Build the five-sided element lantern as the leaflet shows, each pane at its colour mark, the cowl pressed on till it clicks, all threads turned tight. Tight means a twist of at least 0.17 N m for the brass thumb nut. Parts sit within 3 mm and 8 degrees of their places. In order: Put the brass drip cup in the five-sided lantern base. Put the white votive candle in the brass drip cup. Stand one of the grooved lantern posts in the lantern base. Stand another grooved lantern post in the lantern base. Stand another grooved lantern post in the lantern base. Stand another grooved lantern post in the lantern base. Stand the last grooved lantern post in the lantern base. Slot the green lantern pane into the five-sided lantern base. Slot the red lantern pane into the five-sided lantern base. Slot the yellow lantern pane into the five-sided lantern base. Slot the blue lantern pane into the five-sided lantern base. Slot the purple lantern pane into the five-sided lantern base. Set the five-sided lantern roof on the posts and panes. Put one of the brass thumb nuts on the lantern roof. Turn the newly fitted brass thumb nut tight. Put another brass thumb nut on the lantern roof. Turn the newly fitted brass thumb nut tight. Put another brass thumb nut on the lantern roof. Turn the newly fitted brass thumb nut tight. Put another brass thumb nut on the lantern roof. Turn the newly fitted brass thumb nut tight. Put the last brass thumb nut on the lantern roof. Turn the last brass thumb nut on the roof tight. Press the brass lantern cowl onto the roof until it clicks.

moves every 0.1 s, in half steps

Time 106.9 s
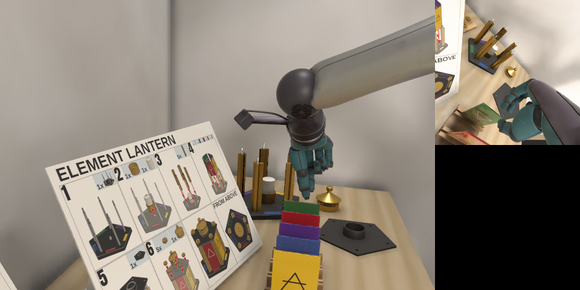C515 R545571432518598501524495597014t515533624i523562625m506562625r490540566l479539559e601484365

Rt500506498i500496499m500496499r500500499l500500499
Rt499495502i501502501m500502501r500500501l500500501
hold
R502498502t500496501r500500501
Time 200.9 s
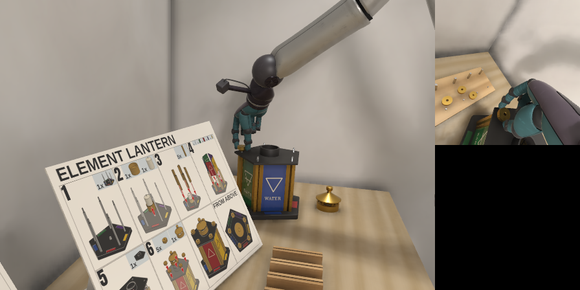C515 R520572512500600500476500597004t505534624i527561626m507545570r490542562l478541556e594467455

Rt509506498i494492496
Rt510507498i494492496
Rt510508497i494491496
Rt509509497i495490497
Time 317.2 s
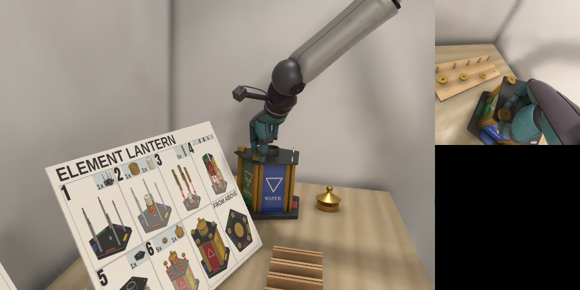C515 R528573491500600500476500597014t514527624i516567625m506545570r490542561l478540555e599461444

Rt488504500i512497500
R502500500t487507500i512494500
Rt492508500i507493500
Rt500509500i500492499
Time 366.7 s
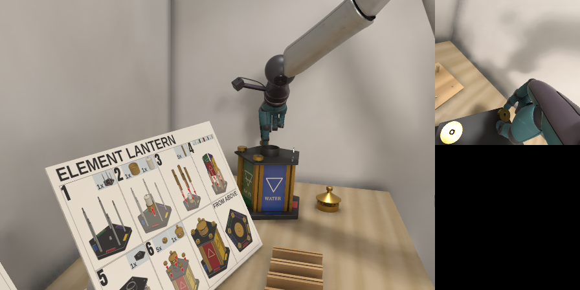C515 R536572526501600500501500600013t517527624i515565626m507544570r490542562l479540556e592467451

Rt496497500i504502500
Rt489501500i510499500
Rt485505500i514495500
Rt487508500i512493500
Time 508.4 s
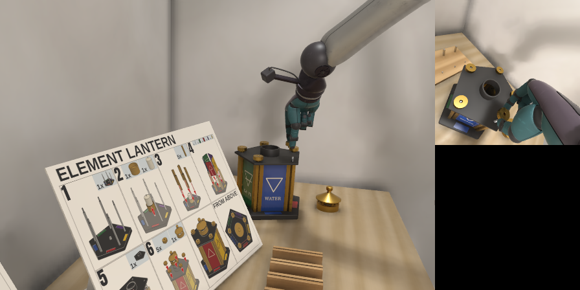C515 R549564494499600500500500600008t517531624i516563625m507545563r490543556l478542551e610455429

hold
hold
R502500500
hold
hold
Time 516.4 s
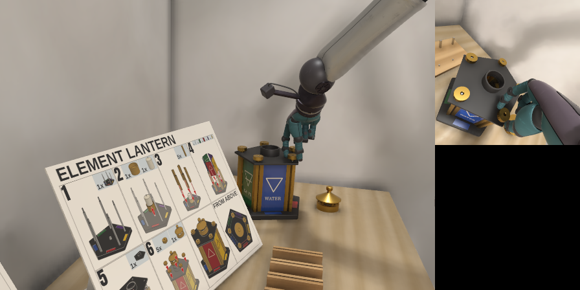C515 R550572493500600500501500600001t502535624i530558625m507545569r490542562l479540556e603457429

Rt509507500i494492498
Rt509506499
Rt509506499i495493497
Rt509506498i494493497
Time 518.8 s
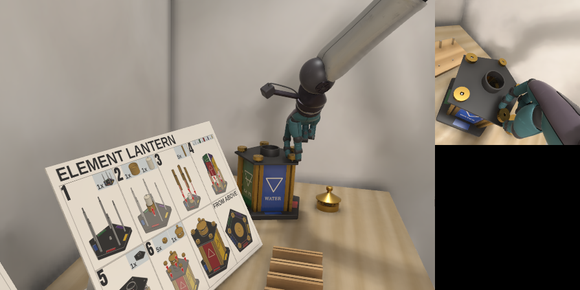C515 R550572493500600500501500600004t505533624i526560625m507545569r490542562l479540556e603457429

Rt511507498i494493497
Rt511508497i494492496
Rt511509497i495491497
Ri495490497
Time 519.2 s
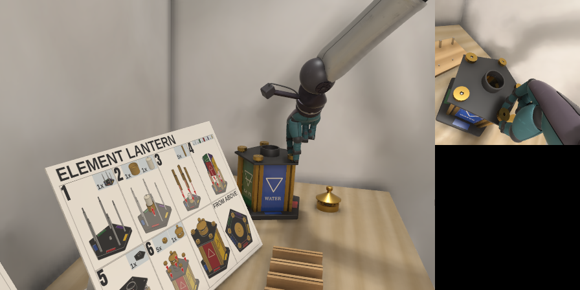C515 R550572493500600500501500600009t513529624i518563625m507545569r490542562l479540556e603457429

Rt508511497
Rt503500499i498501499
Rt502497499i500504499
Rt500497500i500504500
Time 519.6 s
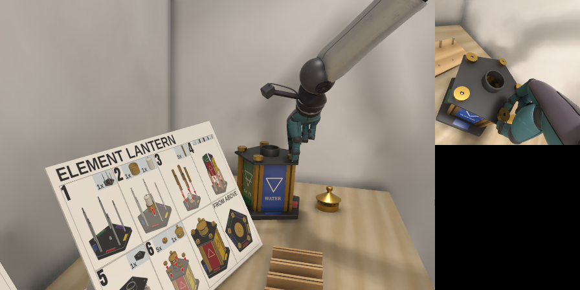C515 R550572493500600500501500600013t517527624i515566625m507545569r490542562l479540556e603457429

Rt495498500i505502500
Rt488502500i511498500
Rt485506500i514494500
Rt489508500i510493500
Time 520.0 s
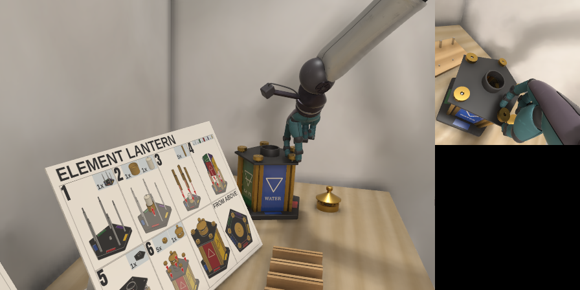C515 R550572493500600500501500600012t505528624i526565625m507545569r490542562l479540556e603457429

Rt497508500i504493500
Rt504509499i497491498
Rt508510499i494490498
Rt509506500
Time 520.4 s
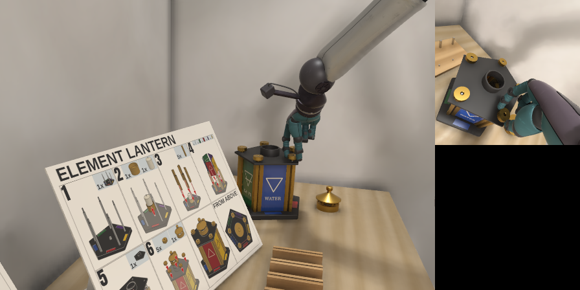C515 R550572493500600500501500600001t502536624i529558625m507545569r490542562l479540556e603457429

Rt509506499i495493497
Rt509506499i495493497
Rt510506498i494493497
Rt510507498i493493497
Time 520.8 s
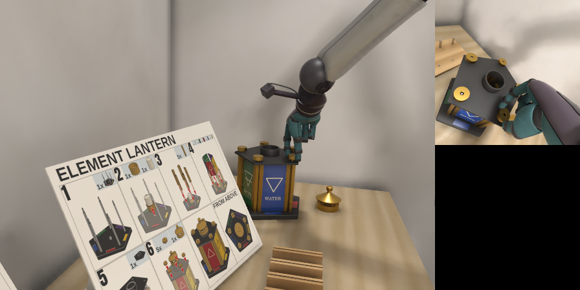C515 R550572493500600500501500600005t506532624i525561626m507545569r490542562l479540556e603457429

Rt511508497i494493496
Rt510509497i494492496
Rt510510497
Ri497490497
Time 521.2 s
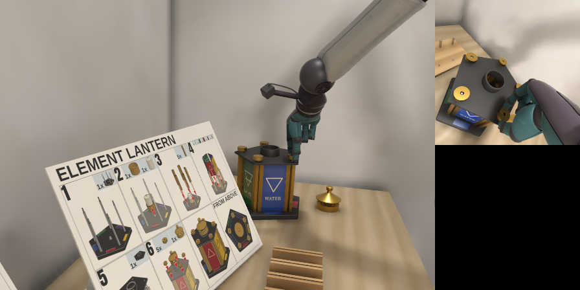C515 R550572493500600500501500600010t514529625i517563625m507545569r490542562l479540556e603457429

Rt504501499i497500500
Rt502498499i498503500
Rt502497499i499504500
Rt498498500i503503500
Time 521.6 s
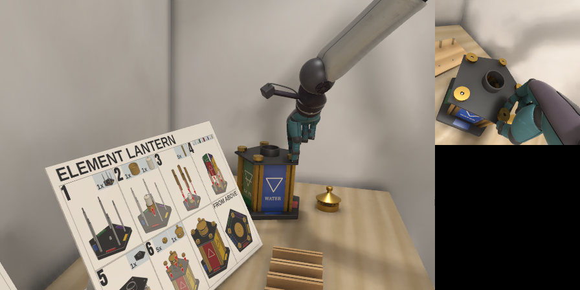C515 R550572493500600500501500600013t517527624i515566625m507545569r490542562l479540556e603457429

R502500500t491500500i509500500
Rt486504500i514496500
Rt486507500i513493500
Rt493508500i506492500
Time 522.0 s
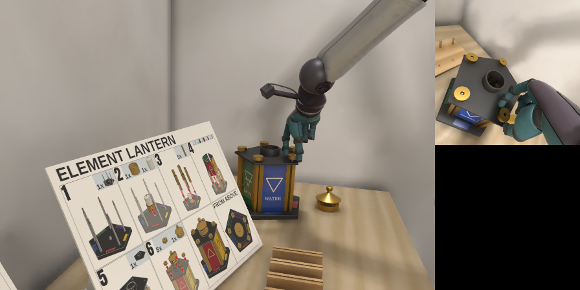C515 R550572493500600500501500600010t503529624i529564625m507545569r490542562l479540556e603457429

Rt501509500i499491499
Rt507510499i494490497
Rt508509499i494491497
Rt509506499i495493497
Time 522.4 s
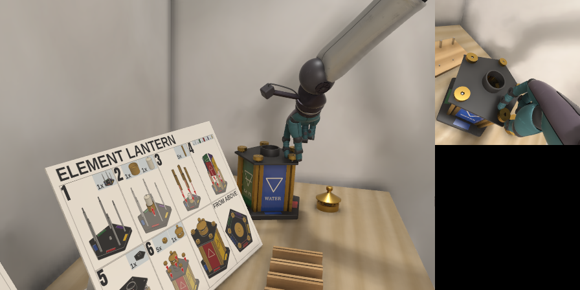C515 R550572493500600500501500600001t502536624i528558625m507545569r490542562l479540556e603457429

Ri495493497
Rt510505499i494493497
Rt510506498i494493497
Rt511507498i494493497
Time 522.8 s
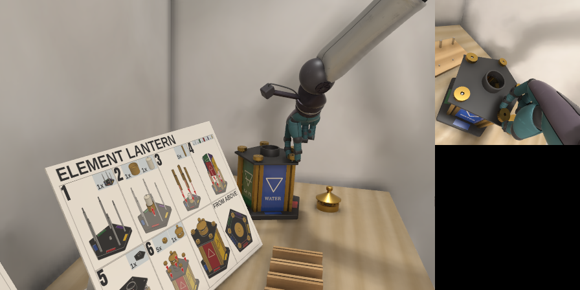C515 R550572493500600500501500600006t507532624i524561625m507545569r490542562l479540556e603457429

Rt511508497i494492497
Rt511510497i495491497
Ri496490497
hold
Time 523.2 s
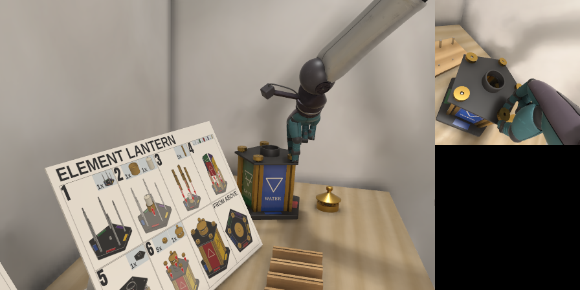C515 R550572493500600500501500600010t514529625i517563625m507545569r490542562l479540556e603457429

Rt503499499i498502499
Rt502496499i499504499
Rt500497500i501504500
Rt493499500i506502500
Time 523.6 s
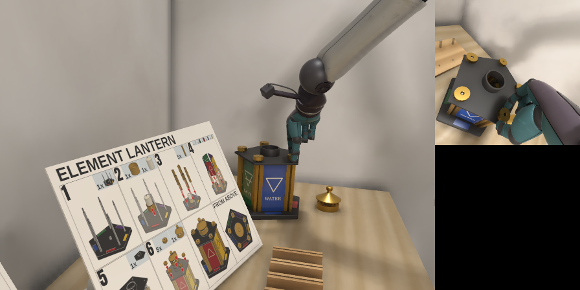C515 R550572493500600500501500600015t516526624i516567625m507545569r490542562l479540556e603457429

Rt487503500i512498500
Rt485507500i514494500
Rt490508500i509492500
Rt498508499i502492499
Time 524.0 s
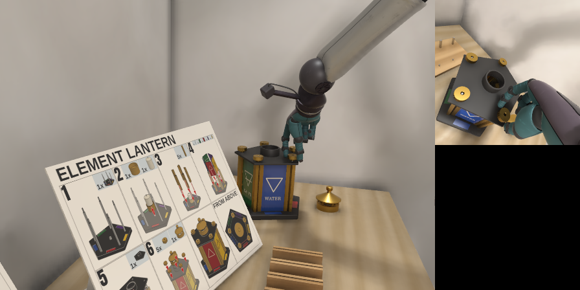C515 R550572493500600500501500600005t500533624i531560625m507545569r490542562l479540556e603457429

Rt506509499i496491498
Rt508510499i494490498
Rt509506500i495493498
hold
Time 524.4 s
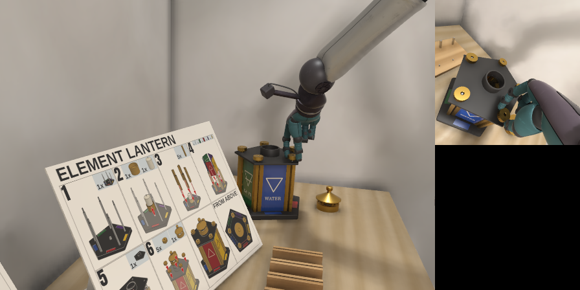C515 R550572493500600500501500600002t503535624i528559625m507545569r490542562l479540556e603457429

Rt510505499i495493497
Rt510506498i494493497
Rt511506498i493493497
Rt511508497i493492496
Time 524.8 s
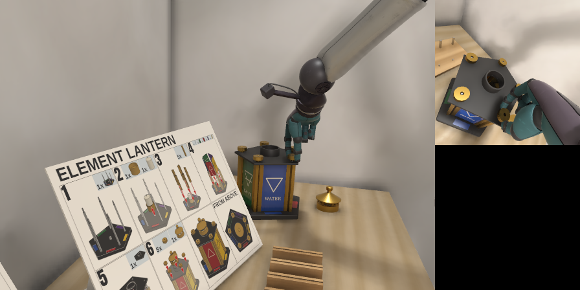C515 R550572493500600500501500600007t508531625i522562626m507545569r490542562l479540556e603457429

Rt511509497
Rt510510497i496491497
Rt508511497
Rt504500500i498501500
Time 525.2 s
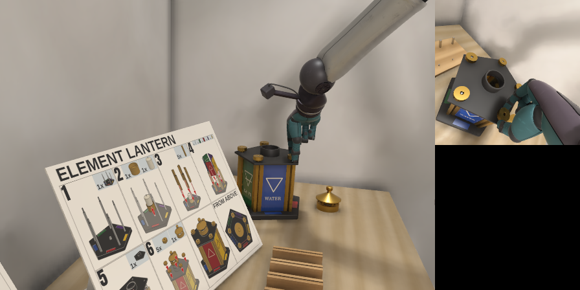C515 R550572493500600500501500600010t516529625i516564625m507545569r490542562l479540556e603457429

Rt502497500i499503500
Rt501497499i499504499
Rt496498499i503502499
Rt490501500i510500500
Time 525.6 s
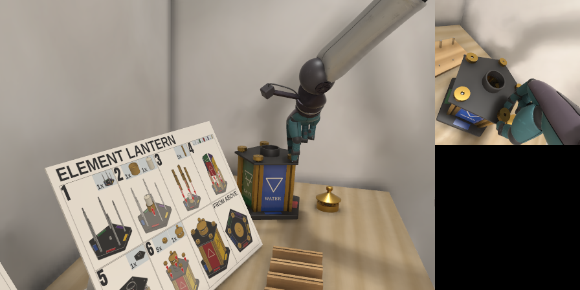C515 R550572493500600500501500600015t514526624i518567624m507545569r490542562l479540556e603457429

Rt485505500i514495500
Rt487507500i512493500
Rt495508500i505492500
Rt503509499i498491499
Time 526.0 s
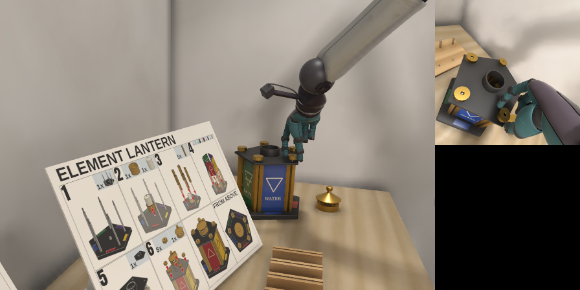C515 R550572493500600500501500600003t501534624i531559625m507545569r490542562l479540556e603457429

Rt508510499i494490498
Rt509507500
Rt509506500i495493498
Rt509506499i495493497
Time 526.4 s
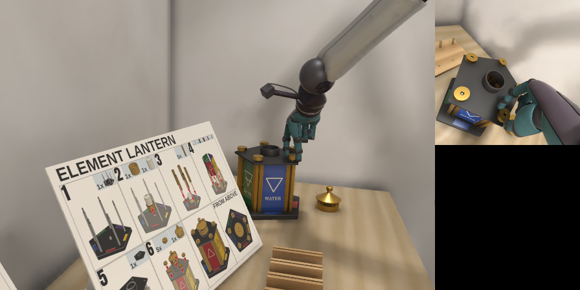C515 R550572493500600500501500600002t504534625i528559626m507545569r490542562l479540556e603457429

Rt509506498i494493497
Rt510507498i493493497
Rt511507497i493493496
Rt511509497i494492496
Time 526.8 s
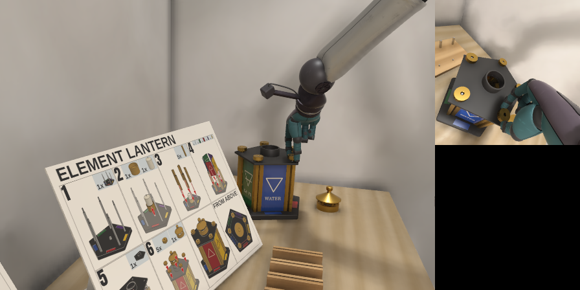C515 R550572493500600500501500600008t510530624i521562625m507545569r490542562l479540556e603457429

Rt510510497i495491497
Rt508511497
Rt504501500i498500500
Rt502498499i499502499
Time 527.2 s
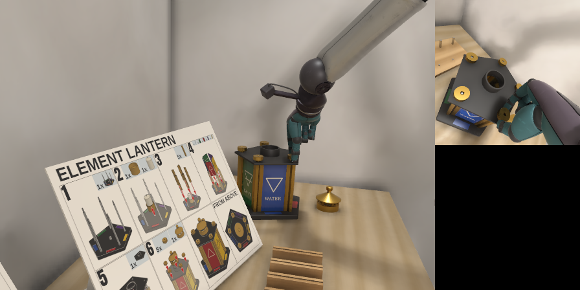C515 R550572493500600500501500600011t516528625i516564625m507545569r490542562l479540556e603457429

Rt502497499i499504499
Rt499498500i502503500
Rt492500500i507501500
Rt486503500i513496500
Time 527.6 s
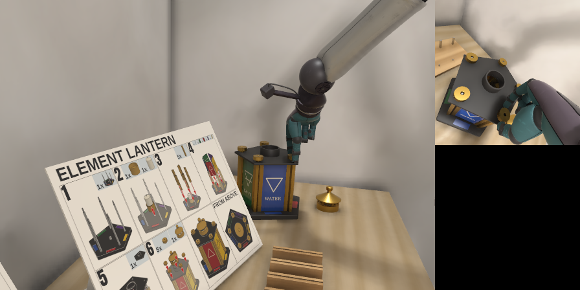C515 R550572493500600500501500600014t511526624i520567625m507545569r490542562l479540556e603457429

Rt485507500i513493500
Rt492508500i508493500
Rt500509499i500492499
Rt506510499i495490498
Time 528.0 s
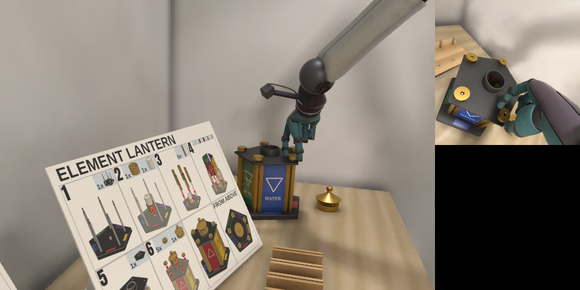C515 R550572493500600500501500600001t502535624i530558625m507545569r490542562l479540556e603457429

Rt508509499i494490498
Rt509506500i495493498
Ri495493497
Rt510506499i495493497
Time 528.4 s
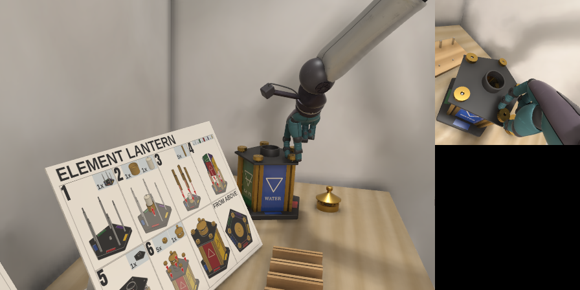C515 R550572493500600500501500600003t504534625i527559625m507545569r490542562l479540556e603457429

Rt510506498i494493497
Rt511507497i493493496
Rt511508497i493492496
Rt511509497i495491497
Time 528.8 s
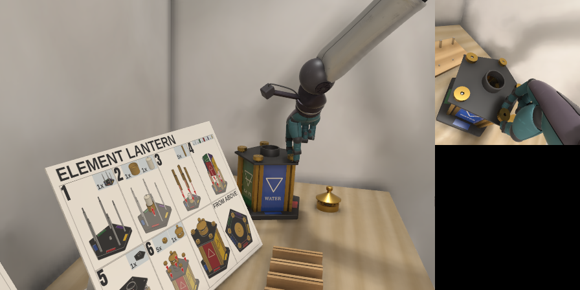C515 R550572493500600500501500600009t511530624i519563625m507545569r490542562l479540556e603457429

Ri496490497
Rt507511497
Rt503500500i498501500
Rt502497499i500504500
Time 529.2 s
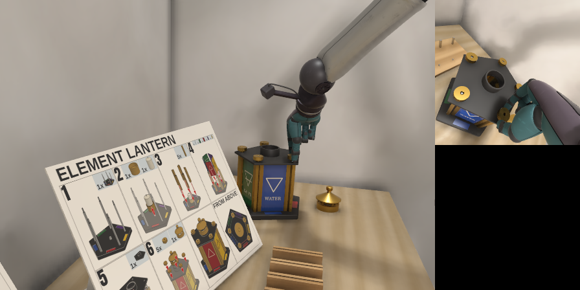C515 R550572493500600500501500600011t516528625i515564625m507545569r490542562l479540556e603457429

Rt500497499
Rt495498499i505502499
Rt488502500i511499500
Rt485506500i514495500
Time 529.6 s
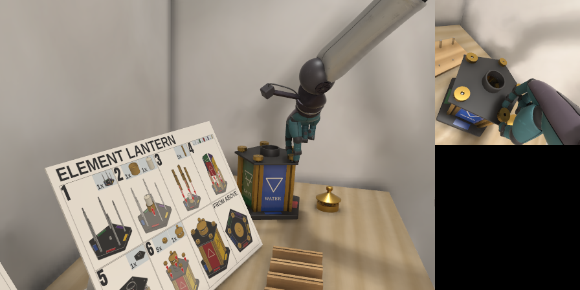C515 R550572493500600500501500600013t508527624i524566625m507545569r490542562l479540556e603457429

Rt489508500i510493500
Rt497508500i504492499
Rt504509499i497491498
Rt508510499i494490498
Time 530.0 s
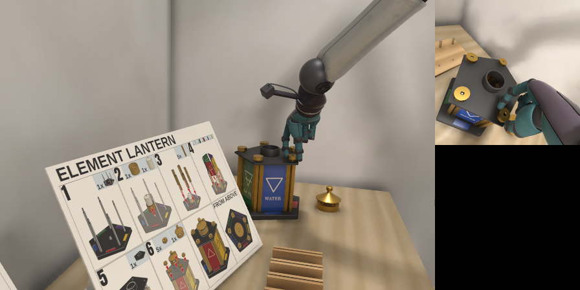C515 R550572493500600500501500600001t502535624i530558624m507545569r490542562l479540556e603457429

Rt509506500i495492498
Ri495493498
Rt510506499i495493497
Rt510506498i494493497
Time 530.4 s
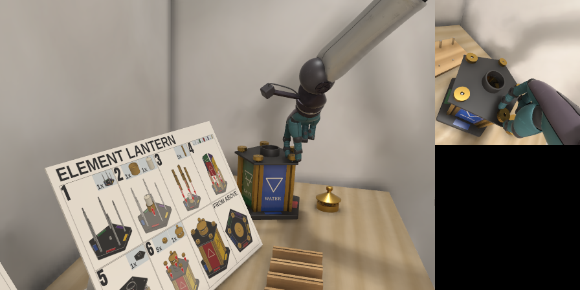C515 R550572493500600500501500600004t505533624i527560625m507545569r490542562l479540556e603457429

Rt511507498i494493497
Rt511508497i494493496
Rt511509497i494492496
Rt510510497i495491497
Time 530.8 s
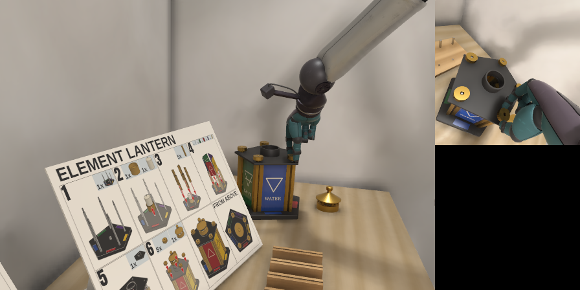C515 R550572493500600500501500600009t512530624i519563625m507545569r490542562l479540556e603457429

hold
Rt504501499i498500500
Rt502498500i498503500
Rt502497500i499504500
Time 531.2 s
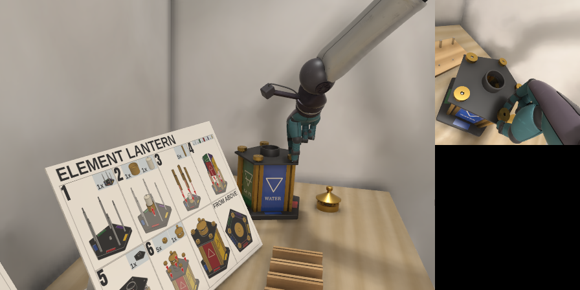C515 R550572493500600500501500600013t516527624i515566625m507545569r490542562l479540556e603457429

R502500500t498498500i502503500
Rt491500500i509500500
Rt486504500i514496500
Rt486507499i513493499
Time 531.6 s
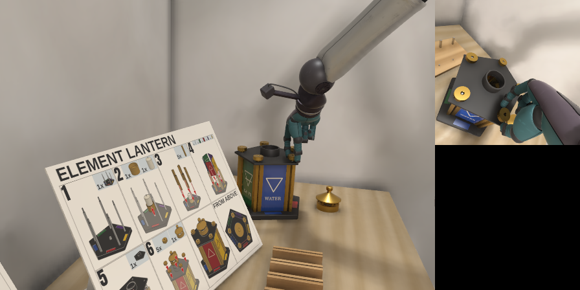C515 R550572493500600500501500600013t508527625i525566625m507545569r490542562l479540556e603457429

Rt493508499i506492499
Rt502509500i499491499
Rt507510499i494490498
Rt508509499i494491498
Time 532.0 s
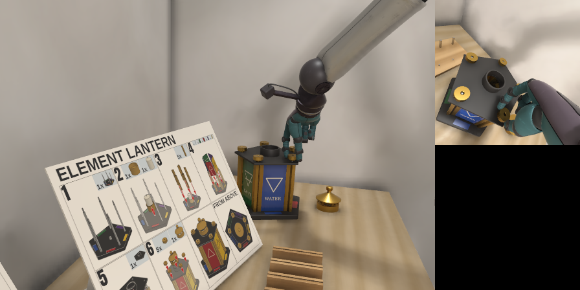C515 R550572493500600500501500600000t502536624i529558625m507545569r490542562l479540556e603457429

Rt509506500i495493498
Rt509505499i495493497
Rt510505499i494493497
Rt511506498i494493497
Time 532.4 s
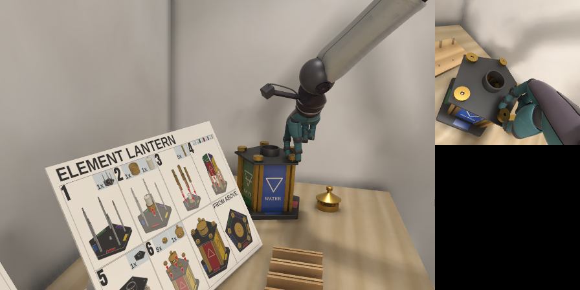C515 R550572493500600500501500600005t505533624i525560626m507545569r490542562l479540556e603457429

Rt511507498i494493497
Rt511509497i494492496
Rt510510497i494491497
Rt509511497
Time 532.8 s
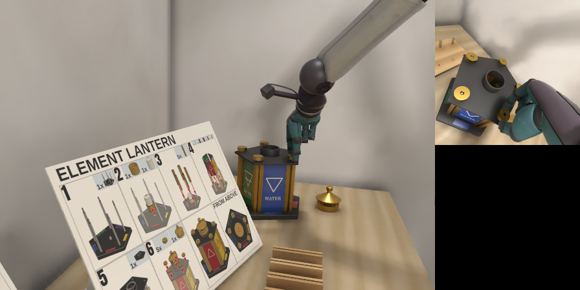C515 R550572493500600500501500600010t514529625i517563625m507545569r490542562l479540556e603457429

hold
Rt503499499i499501499
Rt502496499i499504499
Rt500497499i501504499
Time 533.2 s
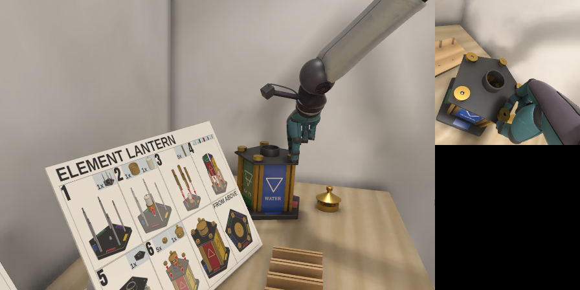C515 R550572493500600500501500600014t517527624i515566625m507545569r490542562l479540556e603457429

Rt493499500i506502500
Rt487503500i512498500
Rt485506500i514494500
Rt490508500i509492500
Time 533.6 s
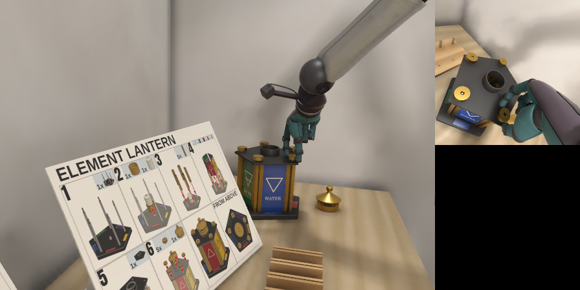C515 R550572493500600500501500600009t502530624i530563625m507545569r490542562l479540556e603457429

Rt498508500i502492500
Rt505510499i495490498
Rt508510499i494490498
Rt509506500i495493498
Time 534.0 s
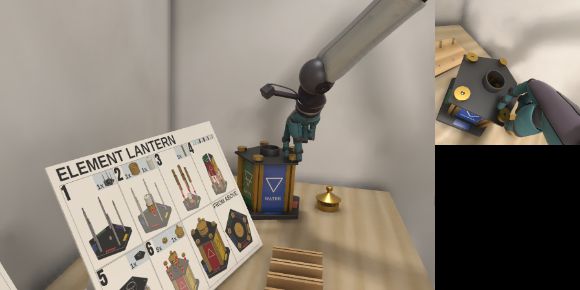C515 R550572493500600500501500600001t502536624i529558625m507545569r490542562l479540556e603457429

Rt509505499
Rt510506499i495493497
Rt510506498i494493497
Rt510507498i493493497
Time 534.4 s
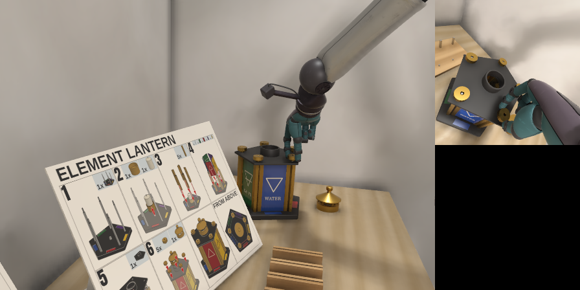C515 R550572493500600500501500600006t506532624i525561626m507545569r490542562l479540556e603457429

Rt511508497i493492496
Rt511509497i494491496
Rt510510497i496491497
Ri498490497
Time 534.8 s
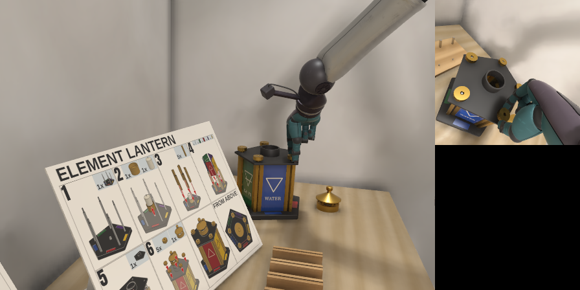C515 R550572493500600500501500600010t514529625i517563625m507545569r490542562l479540556e603457429

Rt503500500i498501500
Rt502497499i499503499
Rt501497499i499504499
Rt497498500i504502500
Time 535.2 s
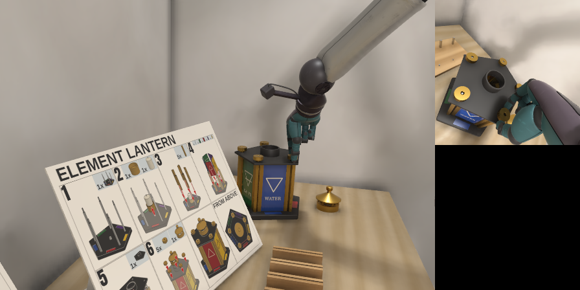C515 R550572493500600500501500600014t517526624i515567624m507545569r490542562l479540556e603457429

Rt490501500i510500500
Rt485505500i514495500
Rt487507500i512493500
Rt495508500i505492500
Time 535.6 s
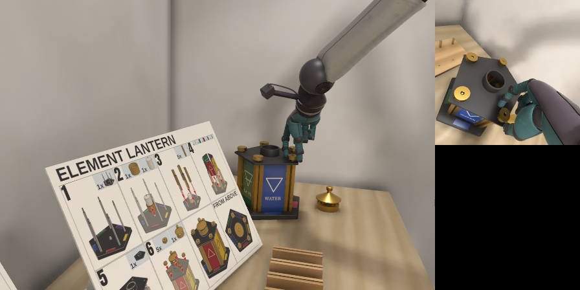C515 R550572493500600500501500600007t501531624i531562625m507545569r490542562l479540556e603457429

Rt503509500i498491499
Rt508510499i494490498
Rt509507500i494492498
Rt509506499
